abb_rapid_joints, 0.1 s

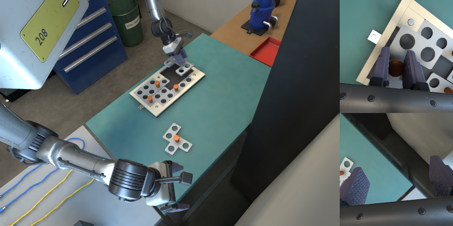R joints -21 -9 11 125 13 -72 149, 346 -232 209, 55 15 -82, 26 -97 0, 94. L joints 24 69 -96 100 -26 -24 -79, 273 403 83, 47 -16 -87, -28 -96 3, 23. Torso joints 630. Base. Camera 420 -377 820, -18 52 -83, 98 14 -12
T_ROB_R: MoveAbsJ [-21.1,-9.3,11.0,125.0,13.1,-71.9,149.3], vmax, fine, tool0;
T_ROB_R: g_MoveTo 94.0;
T_ROB_L: MoveAbsJ [24.2,68.6,-96.3,99.8,-26.0,-24.3,-78.5], vmax, fine, tool0;
T_ROB_L: g_MoveTo 22.7;
Set_torso [629.8];
Set_base [0.0,0.0,0.0];

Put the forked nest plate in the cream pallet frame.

T_ROB_L: MoveAbsJ [22.8,67.3,-95.1,96.8,-28.2,-23.0,-76.6], vmax, fine, tool0;
T_ROB_L: g_MoveTo 0.0;
Set_base [0.1,0.1,0.0];
